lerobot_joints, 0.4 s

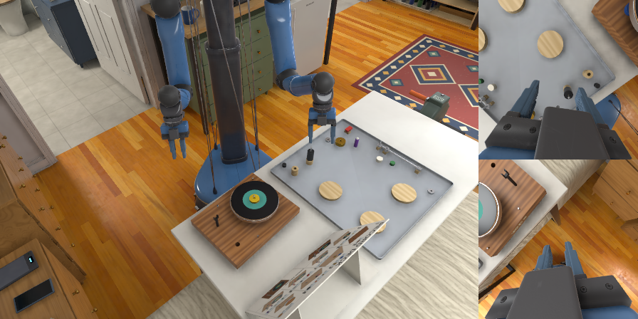R joints 5 10 121 0 -108 0, 525 -259 193, 38 -4 -92, -10 -100 0, 26. L joints 10 16 110 4 -110 -29, 554 283 178, 29 -1 -96, -35 -93 -9, 70. Torso joints 726. Base. Camera 1448 -133 1109, -68 7 -73, 17 98 -6
{"right_j1.pos": 5.4, "right_j2.pos": 9.6, "right_j3.pos": 121.4, "right_j4.pos": -0.1, "right_j5.pos": -108.3, "right_j6.pos": 0.0, "right_grip.pos": 28, "left_j1.pos": 9.8, "left_j2.pos": 16.3, "left_j3.pos": 110.1, "left_j4.pos": 3.8, "left_j5.pos": -109.9, "left_j6.pos": -29.2, "left_grip.pos": 74, "t1.pos": 726.5, "forward.pos": 0.0, "left.pos": 0.0, "turn_left.pos": 0.0}

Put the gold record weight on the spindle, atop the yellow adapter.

{"right_j1.pos": 5.6, "right_j2.pos": 9.6, "right_j3.pos": 121.5, "right_j4.pos": 0.0, "right_j5.pos": -108.4, "right_j6.pos": -0.1, "right_grip.pos": 54, "left_j1.pos": 17.9, "left_j2.pos": 9.9, "left_j3.pos": 111.5, "left_j4.pos": 1.6, "left_j5.pos": -106.1, "left_j6.pos": -17.7, "left_grip.pos": 64, "t1.pos": 726.5, "forward.pos": 0.1, "left.pos": 0.1, "turn_left.pos": 0.0}
